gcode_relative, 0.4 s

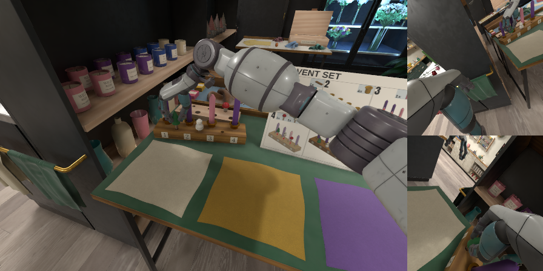R 831 151 96, 11 6 -99, -6 100 5, 14, tips 21 40 153, 30 73 154, 6 75 155. L 409 599 154, 0 0 -100, -100 0 0, 119, tips 21 13 152, 30 -130 154, 6 -130 154. Base. Head 4 37. Camera 264 6 446, 80 6 -60, 7 -100 0

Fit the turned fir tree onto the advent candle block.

T1 G91 G1 X-0.1 Y0.1 Z-6.5 A0.0 B0.0 C0.0 S0.6
